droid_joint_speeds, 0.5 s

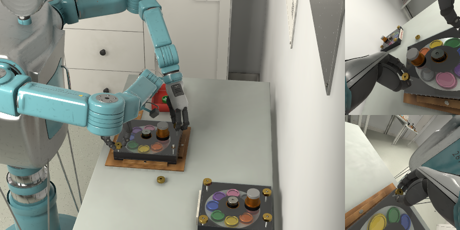R joints 95 14 -103 95 118 -95 -120, 349 -74 63, 0 -1 -100, -95 -32 0, 17, tips 14 31 124, 24 62 124, 6 63 125. L joints 104 31 -114 99 80 -33 17, 520 52 62, 0 1 -100, -54 84 1, 24, tips 16 -28 124, 24 -66 125, 6 -67 125. Torso joints 269. Base. Camera 690 -1465 1150, -10 82 -57, 99 12 -1

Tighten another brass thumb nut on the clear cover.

[-0.02, 0.50, 0.02, 0.30, 0.10, 0.78, 1.07, 0.99, 0.001, 0.010, -0.002, -0.001, -0.008, -0.001, 0.000, -0.007, -0.003, -0.18, -0.20, 0.23, 0.26, -1.03, -1.17, 2.18, 0.71, -0.002, 0.004, 0.000, -0.002, -0.003, 0.000, 0.002, -0.002, 0.000, 0.000, 0.000, 0.000, 0.000]
